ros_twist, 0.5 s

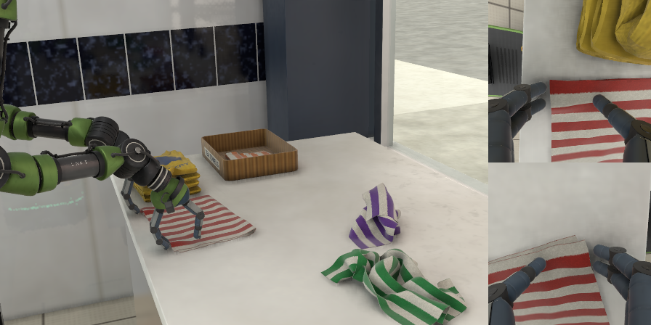R 383 -136 28, 15 0 -99, -98 15 -14, 60, tips 0 -39 145, 12 38 146, -12 37 146. L 360 132 27, 15 0 -99, 99 6 15, 60, tips 0 39 146, 12 -37 147, -12 -38 146. Base. Camera 91 -1484 644, 31 90 -30, 94 -34 -5

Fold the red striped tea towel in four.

right_twist: {linear: {x: -0.014, y: 0.002, z: 0.015}, angular: {x: 0.00, y: 0.10, z: 0.00}}
right_gripper: {position: 0.061}
right_thumb: {thumb_x: 0.000, thumb_y: 0.000, thumb_z: 0.000}
right_index: {index_x: 0.000, index_y: 0.000, index_z: 0.000}
right_middle: {middle_x: 0.000, middle_y: 0.000, middle_z: 0.000}
left_twist: {linear: {x: -0.014, y: -0.001, z: 0.014}, angular: {x: 0.01, y: 0.10, z: 0.00}}
left_gripper: {position: 0.060}
left_thumb: {thumb_x: 0.000, thumb_y: -0.003, thumb_z: 0.000}
left_index: {index_x: 0.000, index_y: 0.000, index_z: 0.000}
left_middle: {middle_x: 0.000, middle_y: 0.000, middle_z: 0.000}
cmd_vel: {linear: {x: 0.000, y: 0.000}, angular: {z: 0.000}}
